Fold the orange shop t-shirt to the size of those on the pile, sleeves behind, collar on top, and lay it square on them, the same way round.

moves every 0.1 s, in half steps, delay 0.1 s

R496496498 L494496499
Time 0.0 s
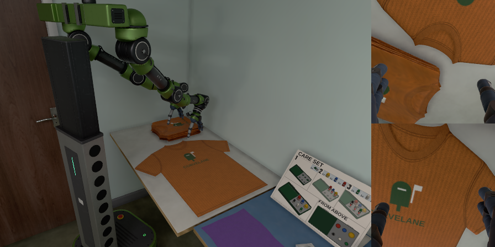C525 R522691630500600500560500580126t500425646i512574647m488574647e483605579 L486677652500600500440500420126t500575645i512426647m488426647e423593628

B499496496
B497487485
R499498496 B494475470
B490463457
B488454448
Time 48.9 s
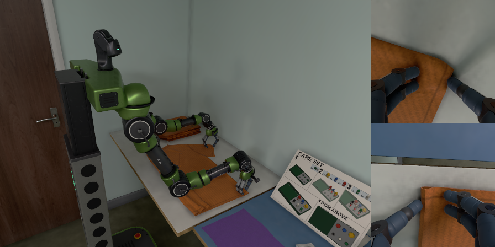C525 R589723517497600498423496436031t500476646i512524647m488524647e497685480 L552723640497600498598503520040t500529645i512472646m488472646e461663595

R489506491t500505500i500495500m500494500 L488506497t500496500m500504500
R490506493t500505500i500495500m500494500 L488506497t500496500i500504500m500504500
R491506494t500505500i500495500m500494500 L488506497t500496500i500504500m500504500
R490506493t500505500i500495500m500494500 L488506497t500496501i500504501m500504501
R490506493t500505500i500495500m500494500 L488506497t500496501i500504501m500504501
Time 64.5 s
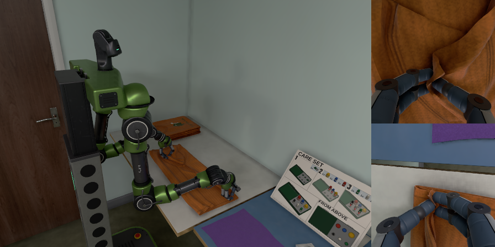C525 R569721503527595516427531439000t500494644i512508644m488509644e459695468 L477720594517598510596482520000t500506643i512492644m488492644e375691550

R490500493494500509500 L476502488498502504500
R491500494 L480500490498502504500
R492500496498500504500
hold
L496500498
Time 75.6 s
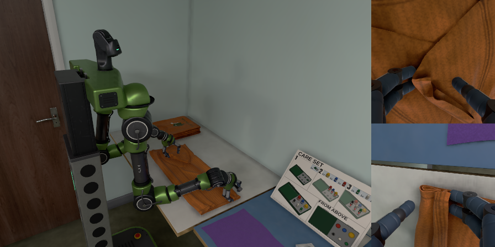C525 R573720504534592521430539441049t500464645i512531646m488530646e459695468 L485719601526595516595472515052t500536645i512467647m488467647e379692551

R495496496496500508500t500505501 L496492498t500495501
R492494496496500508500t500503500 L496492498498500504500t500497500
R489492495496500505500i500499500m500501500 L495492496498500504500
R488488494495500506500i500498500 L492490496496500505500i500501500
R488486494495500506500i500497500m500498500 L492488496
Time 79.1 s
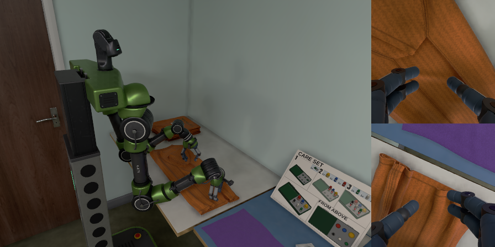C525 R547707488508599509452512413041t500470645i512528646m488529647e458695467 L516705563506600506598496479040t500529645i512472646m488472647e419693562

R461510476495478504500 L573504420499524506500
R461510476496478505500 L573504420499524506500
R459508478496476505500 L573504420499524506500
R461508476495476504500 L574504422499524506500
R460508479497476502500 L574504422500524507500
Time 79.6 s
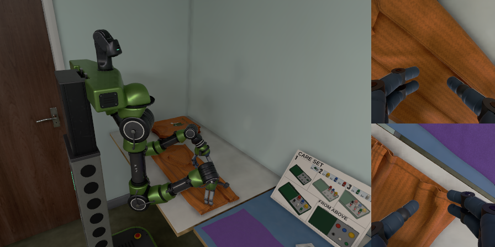C525 R539709483504600507468508406041t500470645i512528646m488529647e455695467 L532707546501600505593501462040t500529645i512472646m488472647e435687558

R463508480497478502500 L573504420499524506500
R467506482498480504500 L571504421499522506500
R472506485497484502500 L571504421500518503500
R477504489497488502500 L573504423500514503500
R485502493 L573504420
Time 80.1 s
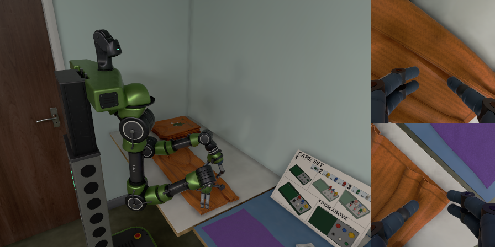C525 R532711479502600505482506402041t500470645i512528646m488529647e452695468 L548708530497600505585505448040t500529645i512472646m488472647e452678552

L571504421
L571504421
L571504421
L567504429
L558502436
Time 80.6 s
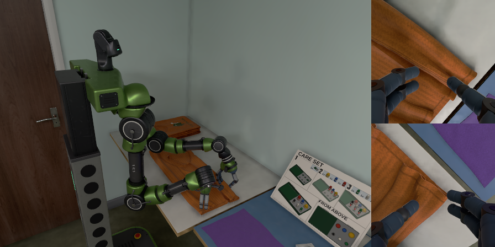C525 R531711478501600505483505401041t500470645i512528646m488529647e451695468 L564709513496600505584506446040t500529645i512472646m488472647e467664543

L545500450
L534500461
L520500476
hold
hold
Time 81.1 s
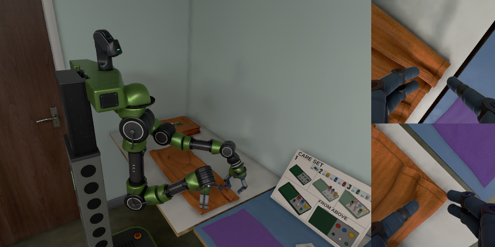C525 R531711478501600505483505401041t500470645i512528646m488529647e451695468 L573710504497600505584506446040t500529645i512472646m488472647e477647537

hold
L498496501
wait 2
R497504500e504510499 L497502502e503506500
R497516500e504522499 L497516502e502520499
R497530502e504538499 L496530501e502534499
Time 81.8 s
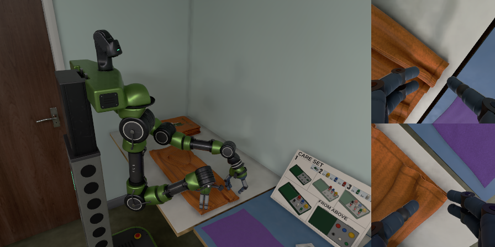C525 R531712478501600505483505401041t500470645i512528646m488529647e451695468 L573710504497600505584505446040t500529645i512472646m488472647e477647536

R498538501e504544499 L497538500e502538499
R498534501e504538499 L497534500e502534499
hold
hold
hold
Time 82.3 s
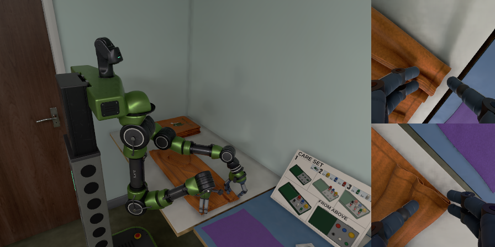C525 R531718478501600505483505402041t500470645i512528646m488529647e451702468 L573717504497600505584505446040t500529645i512472646m488472647e477654536

hold
R496504501 L497502502
R496508501 L497508502
R497512502 L496514501
R497516502 L496518501
R497518502 L494520499
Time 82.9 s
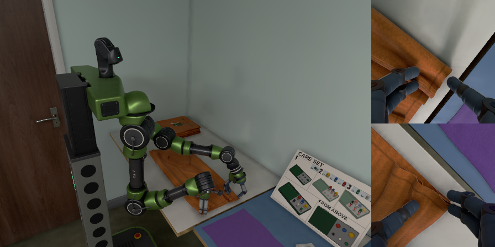C525 R531719478501600505483505401041t500470645i512528646m488529647e450702468 L573718504497600505584505446040t500529645i512472646m488472647e477654536

R497518502 L496520501
R497516502 L496518501
R497512502502498499500 L496514501
R497508502 L496510501
hold
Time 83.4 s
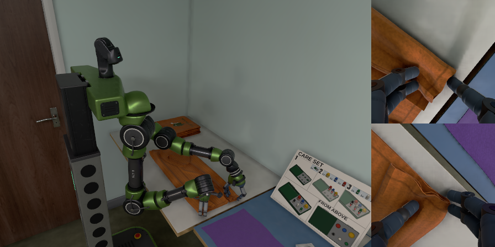C525 R531723479501600505484505401041t500470645i512528646m488529647e448702468 L573723504497600505584505446040t500529645i512472646m488472647e478653536

R498504501501500502500
hold
hold
Rt500500501 Li500499501
Rt500504500i500495500m500495500 Lt500495500i500504500m500505500
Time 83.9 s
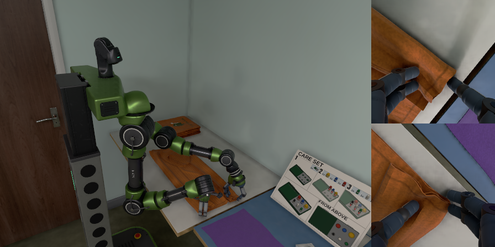C525 R531723479501600505484505401041t500470645i512528646m488529647e449702468 L573723504497600505584505446040t500529645i512472646m488472647e478653536

hold
Rt500505500 Li500505500
Rt500505500i500496500m500495500 Lt500495500i500505500m500505500
Ri500496500m500495500 Lt500496500m500505500
R497504500t500505500i500496500 Lt500496500i500505500
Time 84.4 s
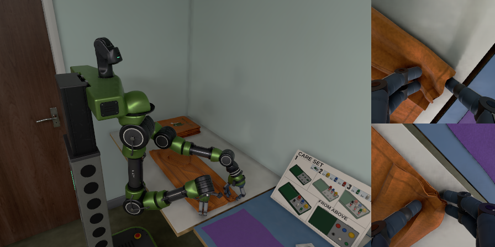C525 R531723479501600506484506401031t500475645i512523646m488523646e449702468 L572723504497600505584506446030t500523645i512476646m488475646e478653536

Rt500505500i500496500m500496500 Lt500495500i500505500m500505500
Ri500496500m500496500 Li500505500
Rt500505500i500496500m500496500 Lt500495500i500505500m500504500
Ri500496500m500496500 Lt500495500i500505500m500504500
Rt500504500i500496500m500496500 Lt500495500i500505500m500504500
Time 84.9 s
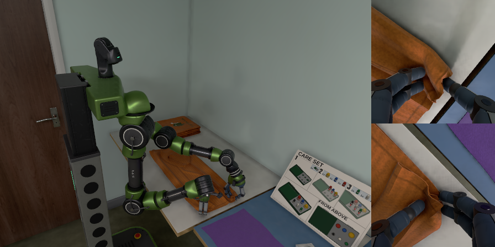C525 R531723479501600506484506401021t500480645i512517646m488518646e449702468 L572723504497600505584506446019t500517645i512481647m488480646e478653536

Rt500504500i500496500m500496500 Lt500495500i500505500m500504500
Rt500504500i500496500m500495500 Lt500495500i500505500m500504501
Rt500504500i500495500m500495500 Lt500495500i500505500
Rt500502500i500495500m500495500 Lt500495500i500505500m500504501
R497504500t500499500i500495500m500495500 Lt500494500i500506500m500505500
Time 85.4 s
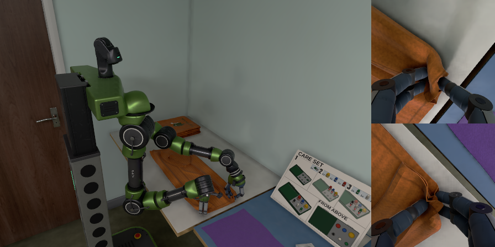C525 R531723479501600506484506401011t500484645i512512647m488512647e449702468 L573722504497600505584505446009t500511646i512485647m488484647e478653536

Ri500495500m500495500 Lt500494500i500506500m500506500
Ri500495500m500494500 Lt500493500i500506500m500506500
Ri500495500m500494500 Lt500493499i500502499m500506500
Rt500499501i500494500m500494500 Lt500496498i500503498m500502499
Ri500494499m500493499 Lt500485493i500513495m500511496
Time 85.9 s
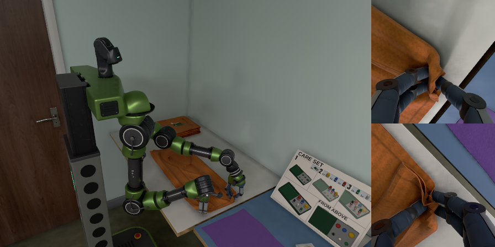C525 R531723479501600506484506401007t500483645i512506647m488507647e449702468 L573722504497600505584505446003t500507647i512487648m488487648e478653536

Rt500504499i500495498m500494498 Lt500475485i500521491m500519491
Rt500516494i500487494m500486493 Lt500469479i500527487m500525488
Rt500526487i500481489m500479488
Rt500528485i500479487m500477486
Ri500480488m500478487
Rt500526486
Lt500470480
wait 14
Lt500495495i500513493m500514493
hold
Li500513493
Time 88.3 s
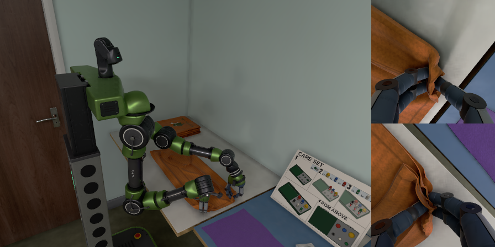C525 R531723479501600506484506401000t500485644i512501646m488503646e449702468 L573722504497600505584505446001t500506646i512488647m488488646e478653536

Li500513493m500513493
Lm500512494
hold
hold
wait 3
R493494500500500497500 L496494508
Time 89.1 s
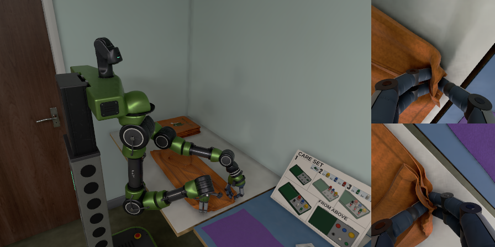C525 R531723479501600506484506401000t500485644i512501646m488503646e449702468 L573723504497600505584505446001t500509645i512491644m488491644e478653536

R490484503503498493500 L492486513500502500500
R487478509503498490500 L491478519499502498500
R485474513503496490500 L488472521497504500500
R484474519503496490500 L484472522497504500500
R484474522503496490500 L482474523497504500500
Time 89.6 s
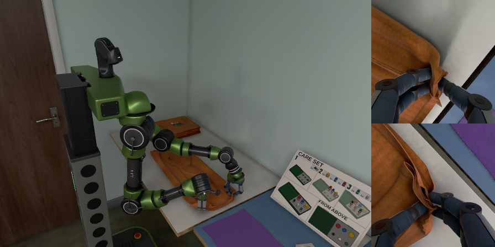C525 R529720480506600508486508401000t500485644i512501646m488503646e446702469 L572720507497600504583505445001t500509645i512491644m488491644e476658538

R483476524501496492500 L482476523499504498500
R482476526500494493500 L482476526499504498500
R480478527501494494500 L481476528499504498500
R479478530501494494500 L478478531497506500500
R479478532499494496500 L477478534496506498500
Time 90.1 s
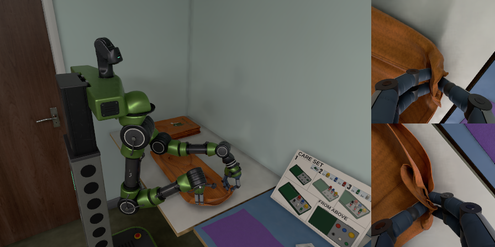C525 R526715486511599509490510401000t500485644i512501646m488503646e442701468 L568715512499600503582503443001t500509645i512491644m488491644e471665542

R476480535499494496500 L476480535496506498500
R474480536499492496500 L475480538496506498500
R474482536498492497500 L477482536497506500500
R482486526 L482486526
hold
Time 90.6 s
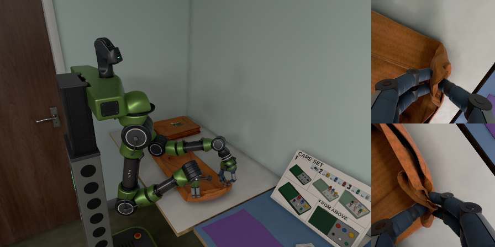C525 R522711492513599508495509401000t500485644i512501646m488503646e439701466 L564711518500600501579500439001t500509645i512491644m488491644e467672546

hold
L497498502
hold
hold
hold
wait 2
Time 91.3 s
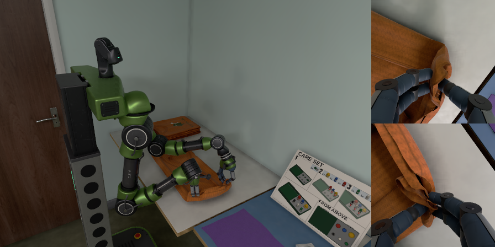C525 R521711494513599508496508400000t500485644i512501646m488503646e439701466 L563710520500600500579501439001t500509645i512491644m488491644e466672547

L496498501
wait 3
R497498502 L498498501
R497492502e499492498 L498492501e501492502
R498478501e499480498 L498478501e501478502
R497462500e500462500 L498460501e500462500
R497446500e503452500 L497444500e501450502
R497432500e507448500 L497432500e503444500
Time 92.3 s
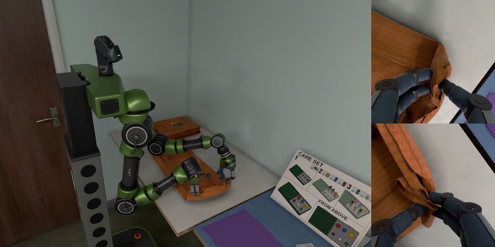C525 R521708494513599508496508400000t500485644i512501646m488503646e439698466 L563707520500600500579501439001t500509645i512491644m488491644e466670547

R498434501e507446500 L496434501e503444500
R498438501e504446499 L497438502e503444500
R497444502e502446499 L498442501e501444502
R496444501e500446500 L498444501e501446502
R497446500e500446500 L497446500e500446500
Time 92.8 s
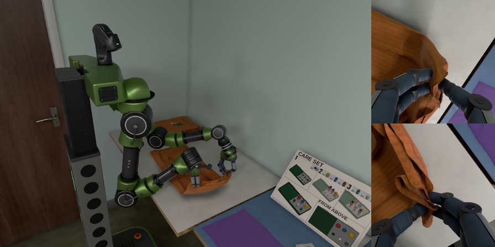C525 R521695494513599508496509400000t500485644i512501646m488503646e440687466 L563694520500600500579501439001t500509645i512491644m488491644e467658547

R497446500e500446500 L497446500e500446500
R497446500e500446500 L497446500e500446500
R498446501e500446500 L497444500e500446500
R498448501e497446500 L498448501e500446500
R498458501e492444499 L497458502e498448501
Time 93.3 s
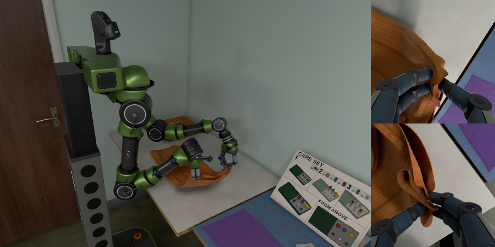C525 R521683494513599508496508400000t500485644i512501646m488503646e440676466 L563683520500600500579501439001t500509645i512491644m488491644e467647547

R496472501e492460499 L497474502
L496486501
hold
hold
hold
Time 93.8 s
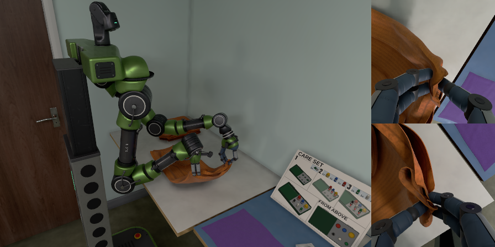C525 R521678494513599508496508400000t500485644i512501646m488503646e438668466 L563678520499600500579501439001t500509645i512491644m488491644e466640547

hold
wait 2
B500501500
B500508500
R498498501 B500519500
R496498505499500498500 B500531500
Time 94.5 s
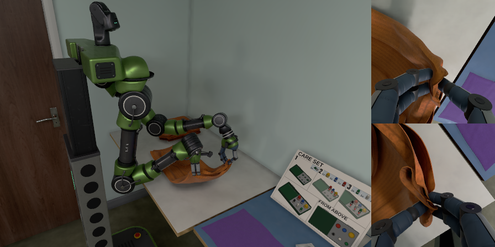C525 R520678495513599508496509400000t500485644i512501646m488503646e438668467 L562678521499600501579501439001t500509645i512491644m488491644e466640548

B500541500
R491496509 B500550500
B500557500
R497498500 B500562500
B500564500
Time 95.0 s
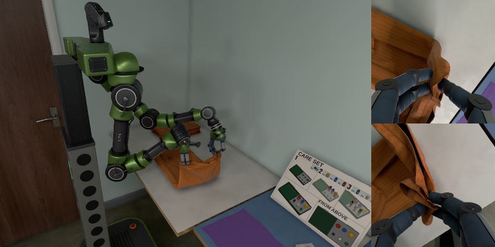C525 R508678515514599508496508400000t500485644i512501646m488503646e425668486 L550678541500600500579501439001t500509645i512491644m488491644e453640569

B500564500
B500562500
B500557501
B500551501
B500543500
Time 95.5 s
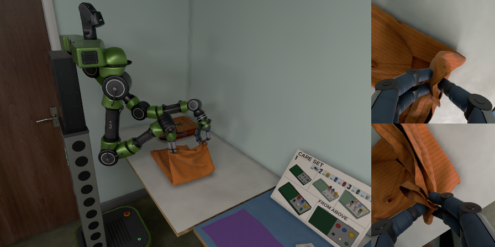C525 R488678547514599507496508400000t500485644i512501646m488503646e407668516 L530678573500600500579500439001t500509645i512491644m488491644e435640598

B500533500
B500522500
B500511500
hold
hold
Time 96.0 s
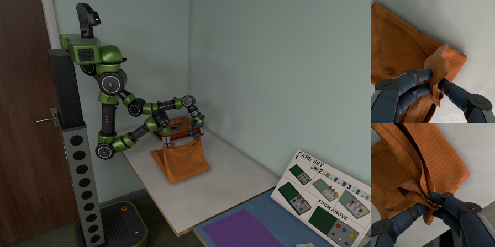C525 R481678559514599507496508400000t500485644i512501646m488503646e399668530 L523678585500600500579500439001t500509645i512491644m488491644e427640612

hold
hold
hold
hold
hold
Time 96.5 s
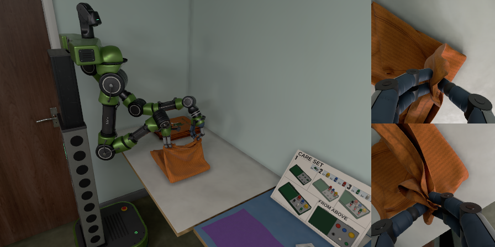C525 R481678558513599508496508400000t500485644i512501646m488503646e399668530 L524678584500600500579501439001t500509645i512491644m488491644e427640611

hold
hold
hold
hold
R486498518499496498500 L490500520499504498500
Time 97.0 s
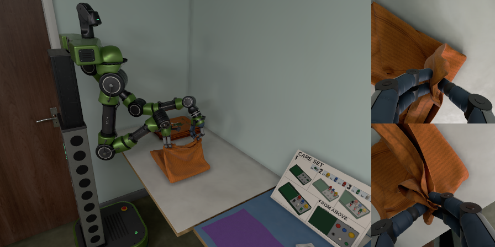C525 R482678558513599508496508400000t500485644i512501646m488503646e399668530 L524678584500600500579501439001t500509645i512491644m488491644e427640611

R473500534495492496500 L482502537495506496500
R464500546494490495500 L477502551495510496500
R463502549494488495500 L475502555494510495500
R463504549495488496500 L477504556495510496500
R465506547495486496500 L475506555495512496500
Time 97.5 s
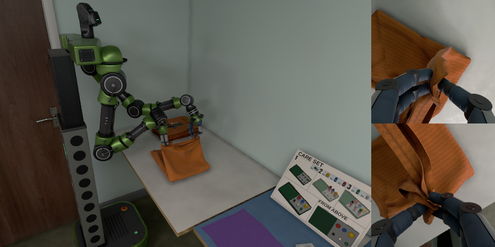C525 R477679564515599505502505400000t500485644i512501646m488503646e396667526 L521678591502600498576497435001t500509645i512491644m488491644e423644616

R467508546493486497500 L477508554495512496500
R468510545492486496500 L476510552493512497500
R468510545492486496500 L477510551492512496500
R468512545492484496500 L476512549494512495500
R470516544492484499500 L478514548494514495500
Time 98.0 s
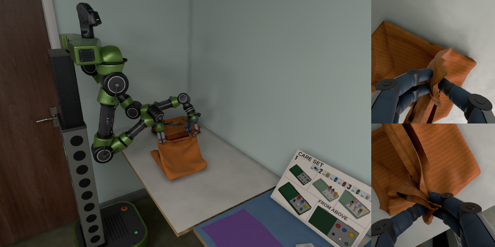C525 R470681575518598501513499401000t500486643i512501646m488503646e396667520 L516681603504600493570492429001t500510645i512492644m488492644e419649622

R470520544492484499500 L477520546494514495500
R472526543490482500500t500525487 L478526545493514493500
R473532542490482500500 L477532544493514493500
R472536540488482501500 L477536544493516493500
R474538539488482501500 L477538544494516492500
